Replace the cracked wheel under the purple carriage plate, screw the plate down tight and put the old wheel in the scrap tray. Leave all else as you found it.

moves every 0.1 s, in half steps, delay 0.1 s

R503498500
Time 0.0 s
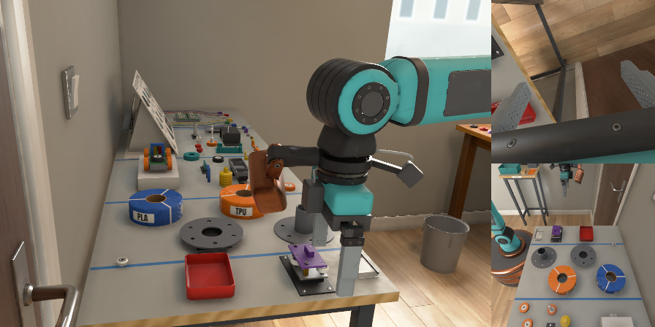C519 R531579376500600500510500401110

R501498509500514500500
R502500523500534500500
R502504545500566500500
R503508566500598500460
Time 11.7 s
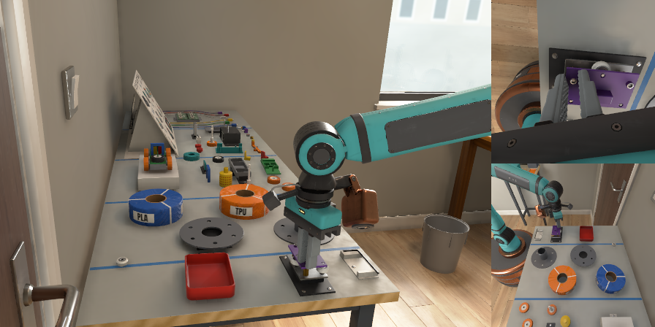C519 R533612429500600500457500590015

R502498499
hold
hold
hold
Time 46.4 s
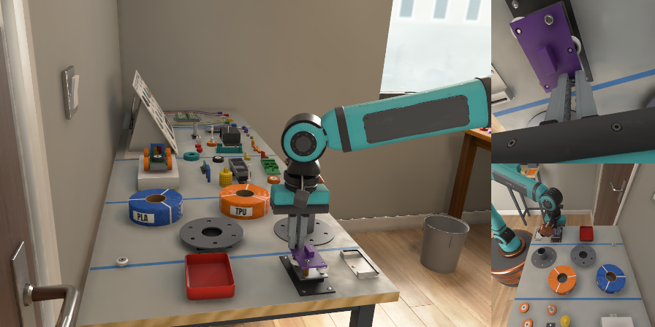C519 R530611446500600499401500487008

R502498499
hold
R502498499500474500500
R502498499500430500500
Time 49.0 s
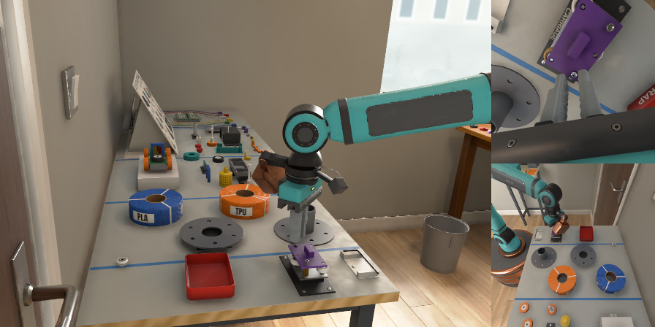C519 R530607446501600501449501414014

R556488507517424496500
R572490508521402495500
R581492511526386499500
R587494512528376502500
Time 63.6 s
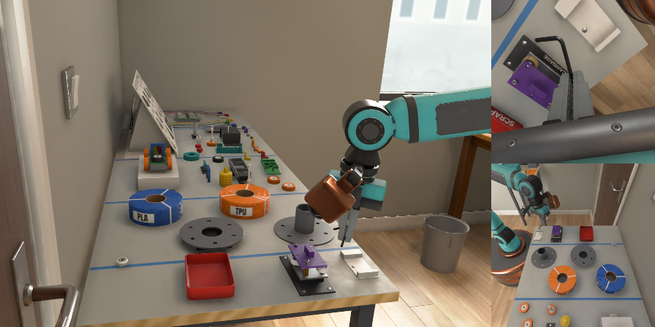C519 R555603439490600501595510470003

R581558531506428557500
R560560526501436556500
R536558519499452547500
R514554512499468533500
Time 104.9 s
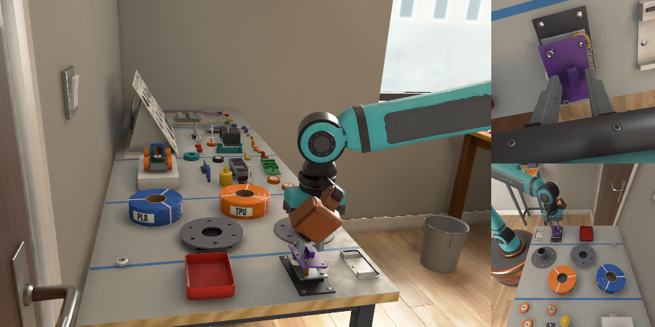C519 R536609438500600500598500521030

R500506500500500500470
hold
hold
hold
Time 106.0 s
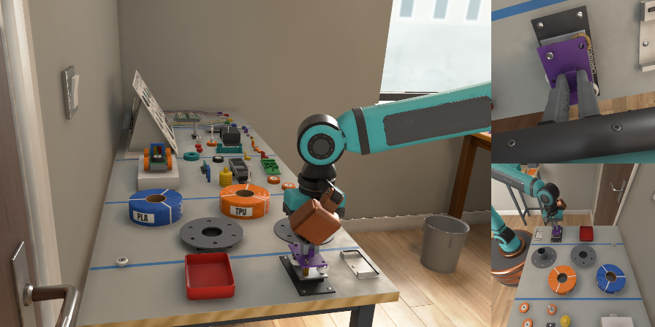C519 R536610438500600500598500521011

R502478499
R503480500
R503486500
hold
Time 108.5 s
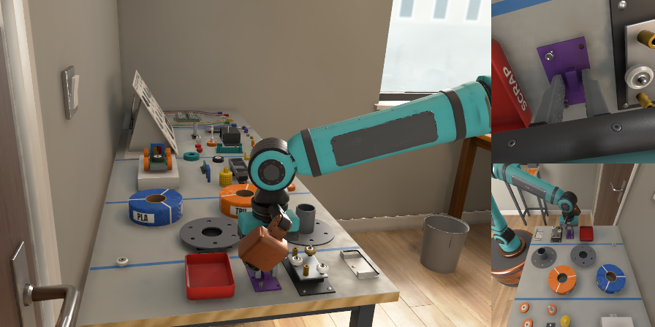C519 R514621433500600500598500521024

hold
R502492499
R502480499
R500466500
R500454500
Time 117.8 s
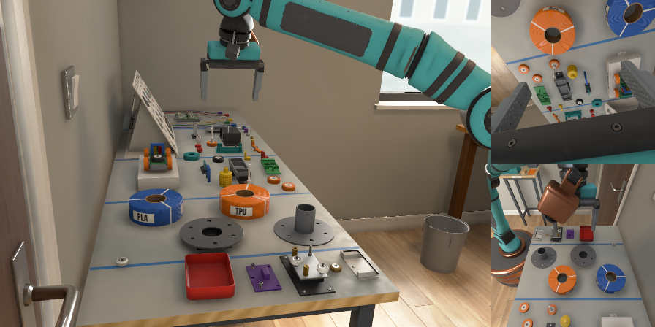C519 R492545498494597525402500479110

R504498593504500502500
R507498623506500501500
R509496643507500503500
R510496652508500501500
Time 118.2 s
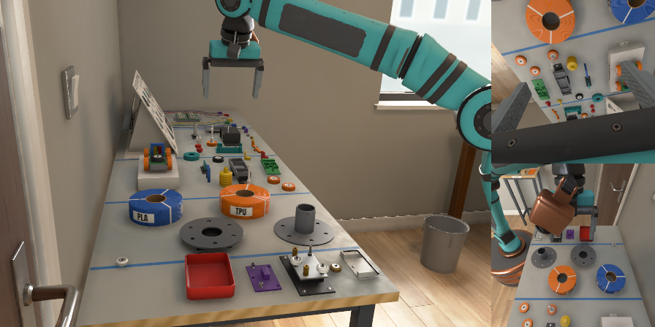C519 R492545510494596526402500478110

R510496652508502501500
R510496652508502501500
R510498655508500501500
R510496655508500501500
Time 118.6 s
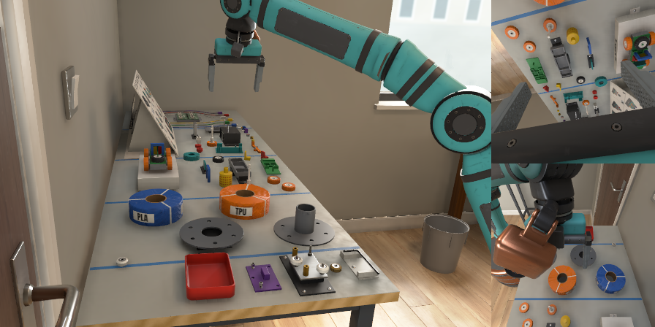C519 R493545535493595530402500479110

R510496655508500501500
R509498651508500501500
R508498629508500501500
R509498602
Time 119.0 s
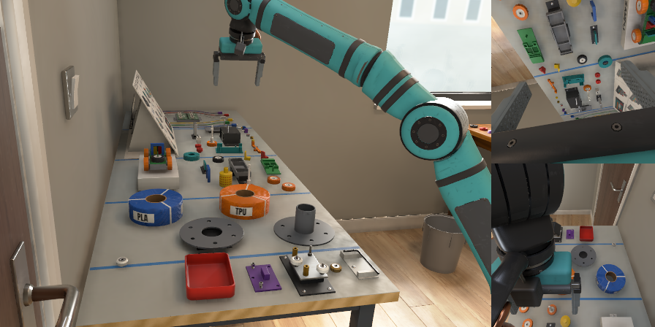C519 R495545560493594534402500479110

R508496560
R505496528
hold
hold
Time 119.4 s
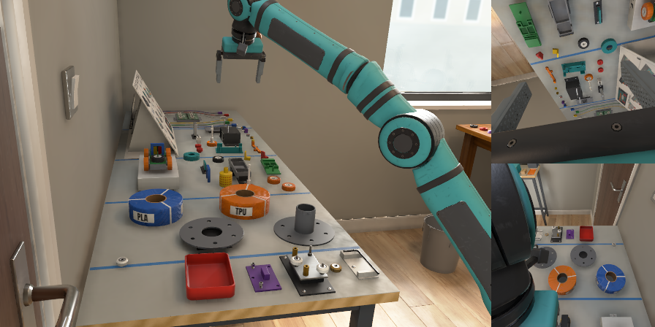C519 R495545573492593536402500479110

hold
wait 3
R504496495
hold
hold
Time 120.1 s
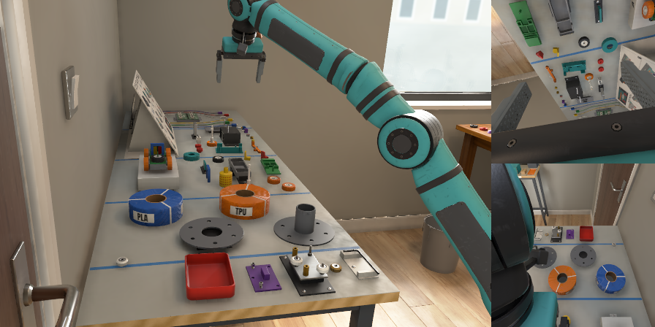C519 R496545574492593536402500479110

hold
hold
R504496470
R504496436497500500500
R506494388493500500500
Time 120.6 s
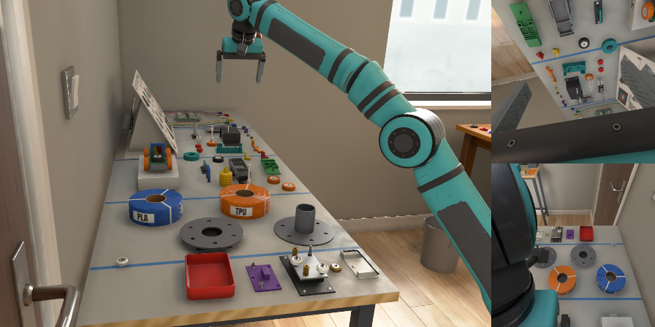C519 R495545572492593536402500479110

R506496353490500500500
R506498329489500498500
R507498321488500496500
R508498318488500496500
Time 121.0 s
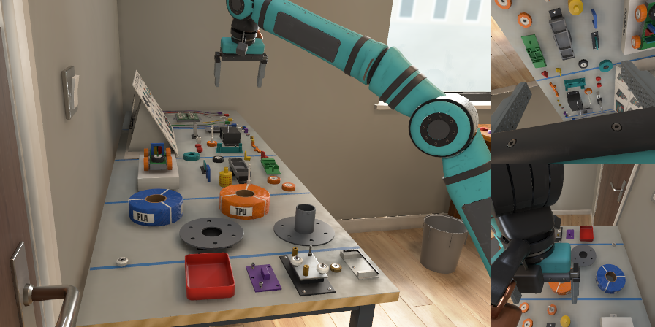C519 R496545549493595531402500479110

R508498318488500496500
R508496318486500498500
R507496316486500498500
R506496319486500498500
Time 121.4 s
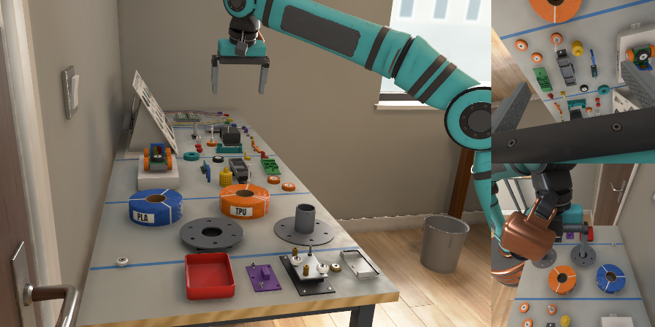C519 R496545519495597525402500479110

R505498317486500498500
R507498316486500498500
R507498316486498498500
R508496318488498496500
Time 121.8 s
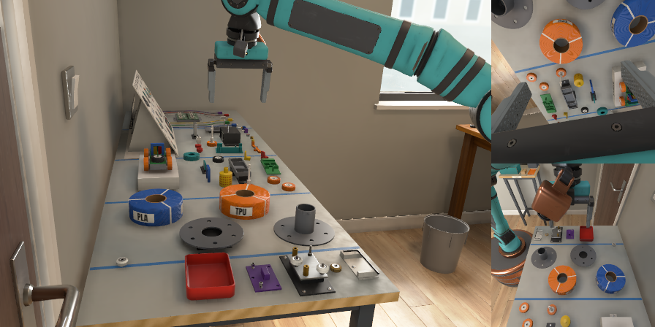C519 R496545490496598518402500479110

R505496317486500498500
R505496317486500498500
R505496317486500498500
R507496316486500498500
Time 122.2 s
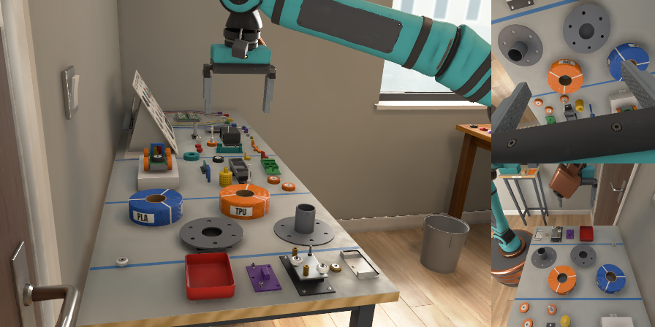C519 R497545461498599511402500479110

R505498317488500496500
R505498317486500498500
R506496322486500498500
R505496344
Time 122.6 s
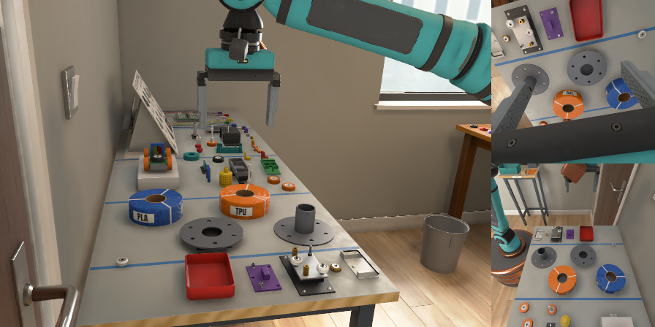C519 R497545435499600506402500479110

R505496376492500499500
R504496423
R502496462
R502496489497500500500
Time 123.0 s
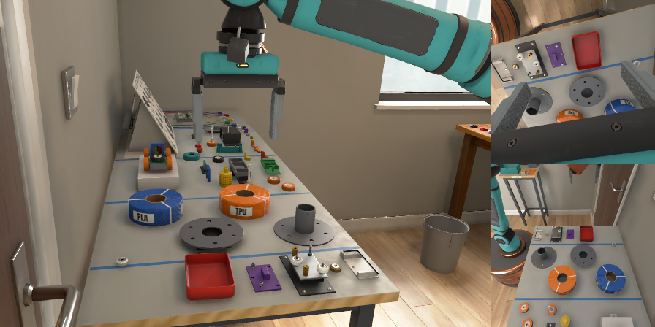C519 R498545413500600501402500479110

R500498497
hold
hold
hold
hold
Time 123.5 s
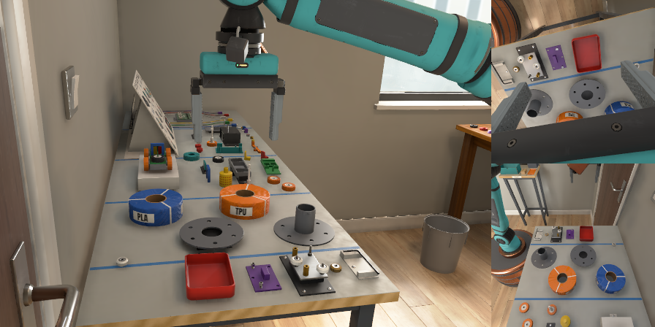C519 R497545412500600500402500479110

R502498503
hold
hold
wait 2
R483514510500500500460
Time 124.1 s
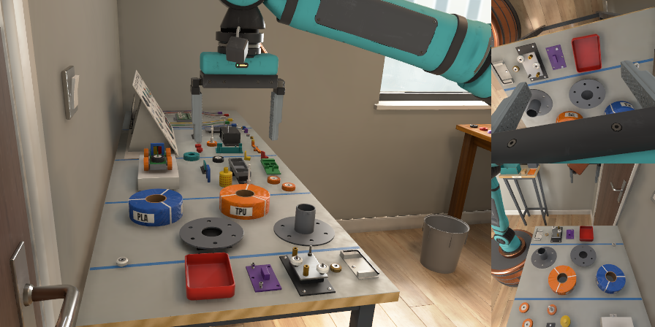C519 R497545412500600500402500479110

R462536522500500500460
R429566538500500500460
R407588552500500500463
R392600559
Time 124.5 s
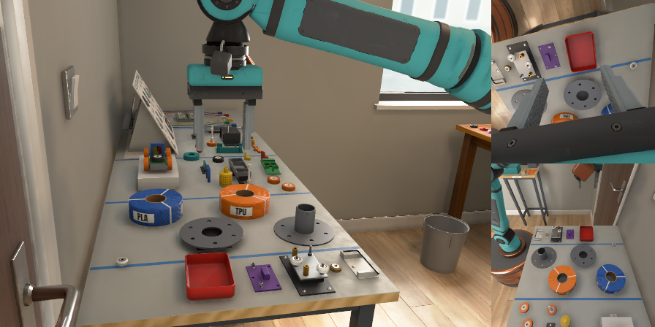C519 R490552416500600500402500479055

R388608563
R386610564
R386610564
R386608564
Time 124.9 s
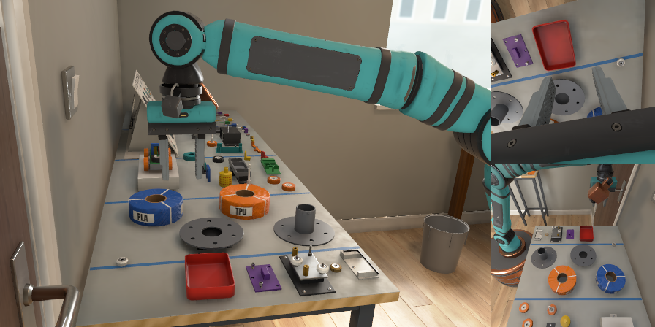C519 R472570426501600500402501479046

R386608564
R386610561
R391610560
R413612547
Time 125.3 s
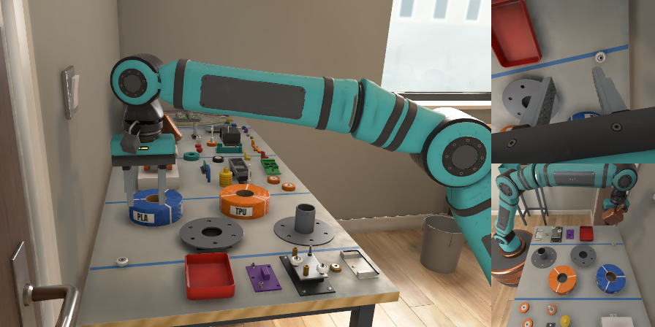C519 R455585436501600500402500479046

R440612533
R470596516
R487576506
R498546501
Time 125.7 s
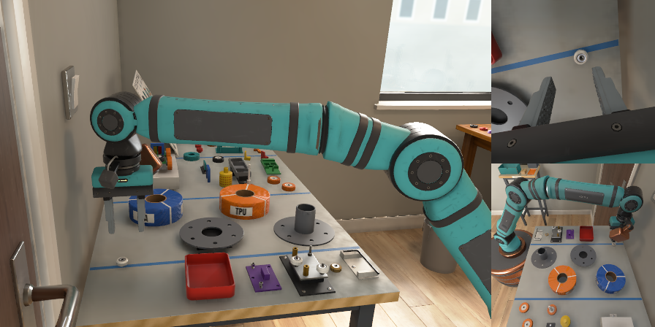C519 R443605443500600500402500479046

R502522499
hold
hold
hold
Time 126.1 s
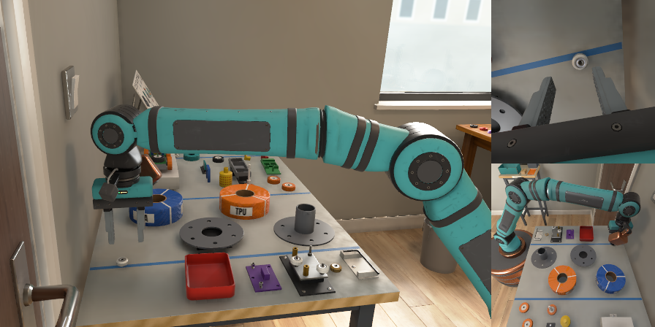C519 R443610443500600500402500479046

hold
hold
hold
hold
R502496496
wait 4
R499514498
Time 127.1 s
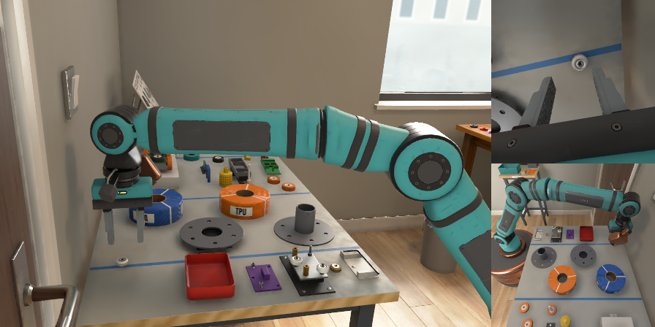C519 R443610442500600500402500479046

R496532498
R493556497
R493564497
R496554498
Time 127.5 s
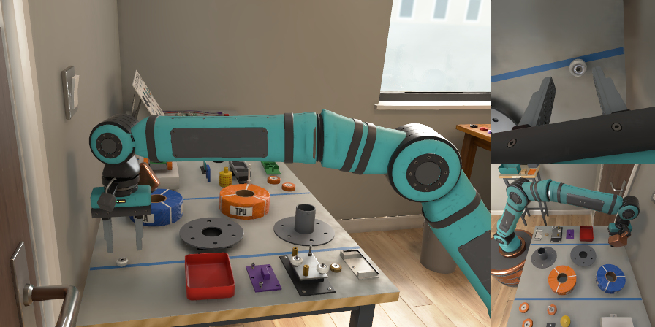C519 R442616442500600500402500479046

R499536498
R502518499
hold
hold
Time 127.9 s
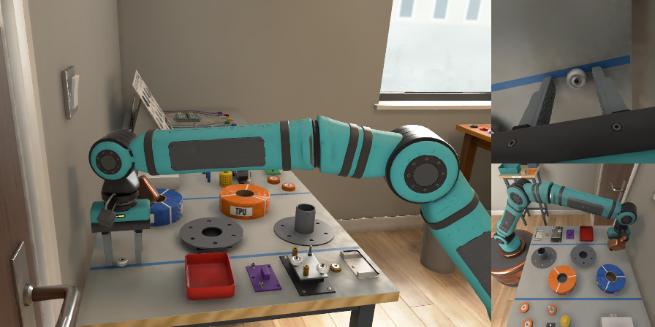C519 R441622442500600500402500479046

hold
R502496499500500500471
hold
hold
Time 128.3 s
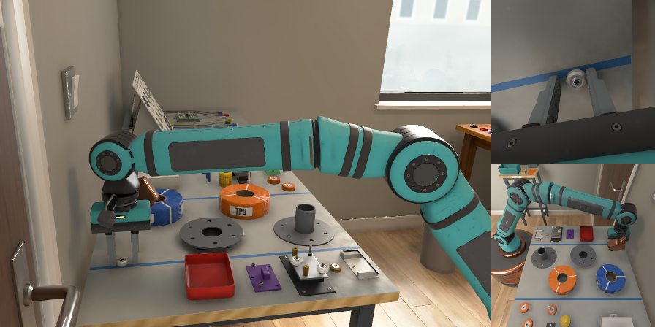C519 R441623442500600500402500479032

hold
hold
R502498499500500500494
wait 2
R502484499
R502472499
R503456498
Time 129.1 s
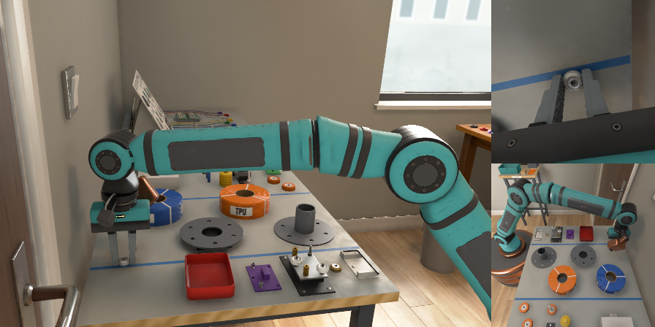C519 R441622442500600500402500479023

R506450498
R519444499
R538442502
R575438505500496500500
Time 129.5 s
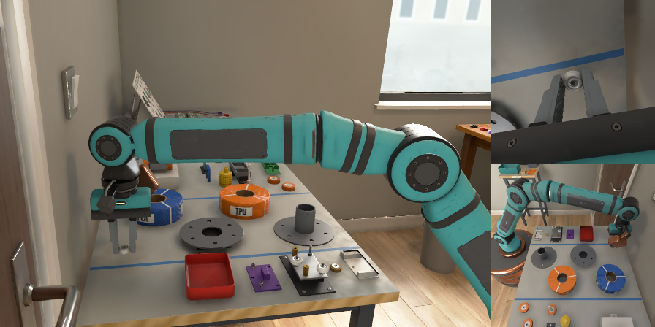C519 R442614442500600500402500479023

R608438507500490500500
R635446507500472500500
R651458508500454500500
R656470509500434500500
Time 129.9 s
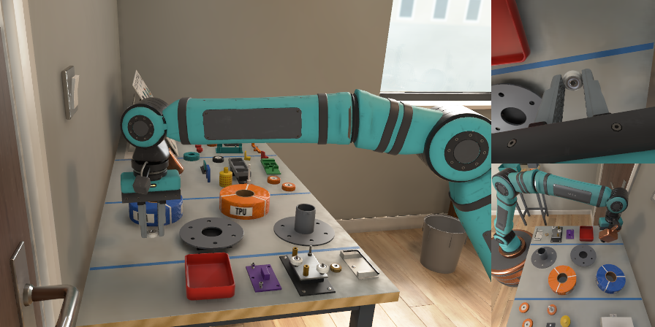C519 R456606443500600500404500474023

R659478510500424500500
R659484510500416500500
R659488510500414500500
R659492510500414500500
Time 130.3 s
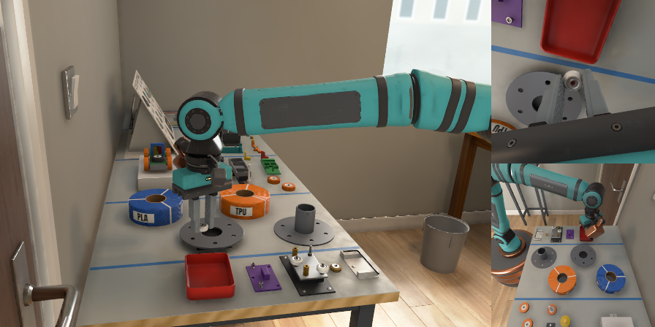C519 R484602445500600500425500434023

R659496510500414500500
R660502511500414500500
R660506511500412500500
R659516510500412500500
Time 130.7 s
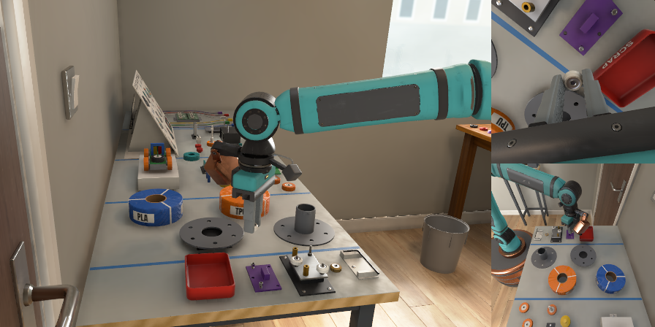C519 R510602446500600499465499406023

R651524508501416502500
R627532506502428499500
R595534506502442499500
R557526504502464499500
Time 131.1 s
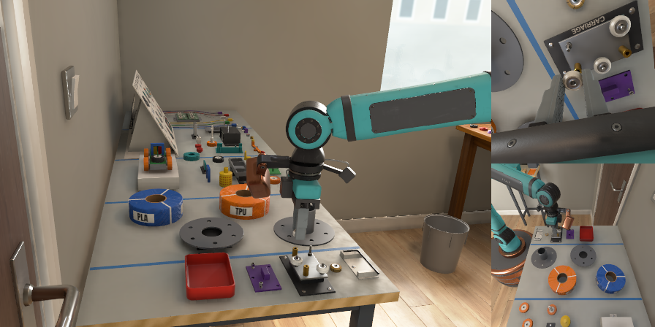C519 R531606448499600500505500400023

R528514502500482500500
hold
hold
hold
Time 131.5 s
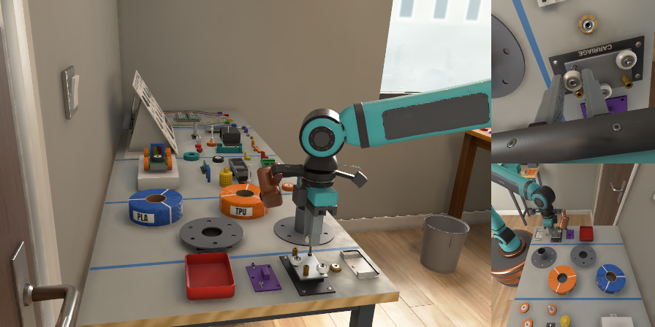C519 R538609448500600500521500402023

R502500499
R503504498
R503510498
R503514498
R502518499
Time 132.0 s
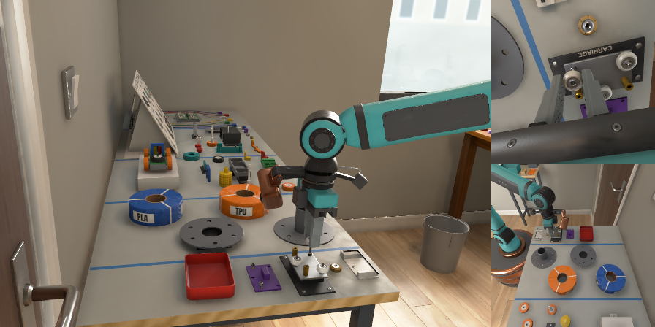C519 R538610448500600500521500402023

R502520499
R502522499
R502520499
R502514499
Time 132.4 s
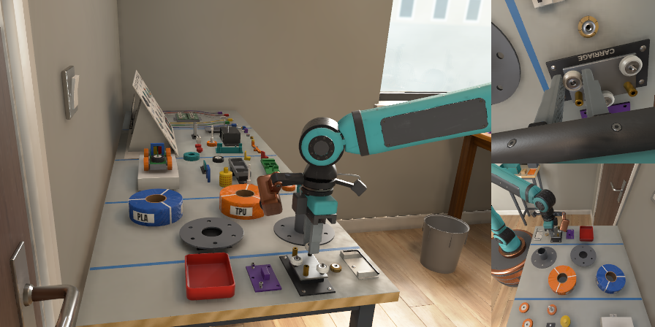C519 R538614448500600500521500402023

hold
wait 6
R501498502
hold
hold
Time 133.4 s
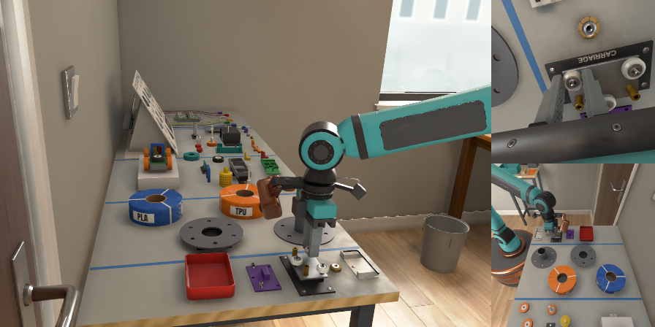C519 R538616448500600500521500402023

hold
R502498499500500500511
hold
hold
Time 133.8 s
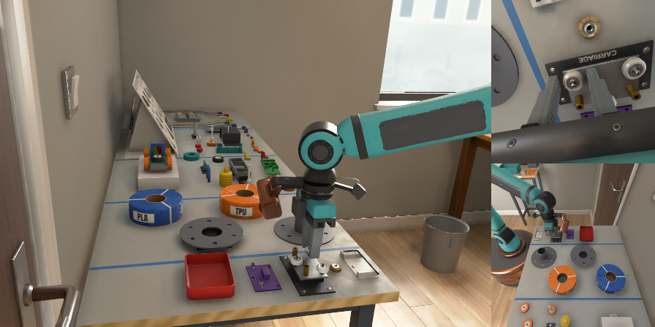C519 R538616448500600500521500402034

hold
R503494500
R503484500
R503472500
R502462499
R495460496500510500500
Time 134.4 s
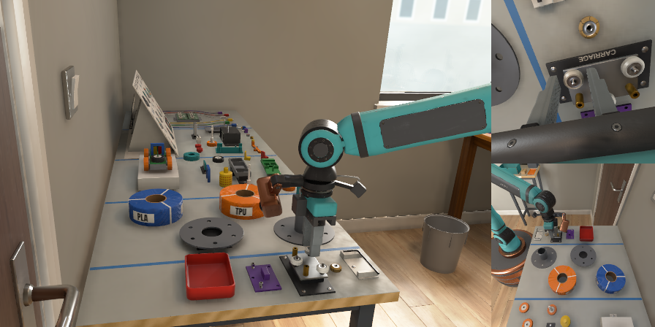C519 R538614448500600500521500402034

R486466490500532500500
R469474480500562500496
R451480469500594500500
R438484461500616500500
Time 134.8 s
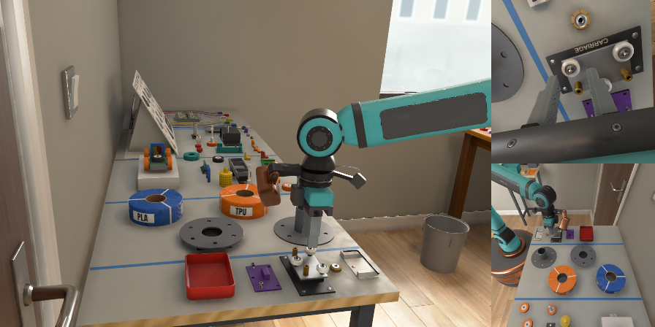C519 R536609447500600500507500400031

R430492457500626500500
R428498453500630500500
R428506453500632500500
R431514455500628500500
